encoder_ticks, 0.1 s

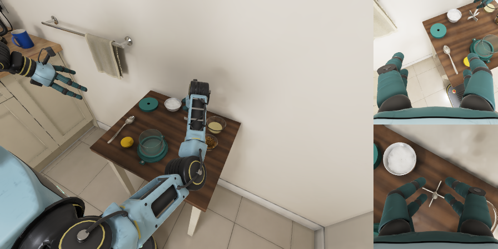R joints 64 16 -41 57 49 -74 82, 705 -132 97, 45 27 -85, 52 -86 0, 34, tips 19 -25 131, 19 25 131, -19 26 131, -19 -26 131. L joints 19 68 14 142 -100 90 -64, 423 253 263, 64 -24 -73, -38 -92 -3, 112, tips 19 66 131, 19 -66 131, -19 -66 131, -19 66 131. Torso joints 632. Base. Camera 126 -384 679, 59 29 -75, 47 -88 3
2780,2226,1579,2694,2606,1203,2984,34,19,-25,131,19,25,131,-19,26,131,-19,-26,131,2262,2826,2202,3661,908,3069,1321,112,19,66,131,19,-66,131,-19,-66,131,-19,66,131,632,0,0,2048

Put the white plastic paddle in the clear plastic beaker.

2772,2225,1579,2691,2604,1212,2981,35,19,-25,131,19,26,131,-19,25,132,-19,-26,132,2261,2826,2203,3661,908,3069,1321,112,19,66,131,19,-66,131,-19,-66,131,-19,66,131,632,0,0,2048
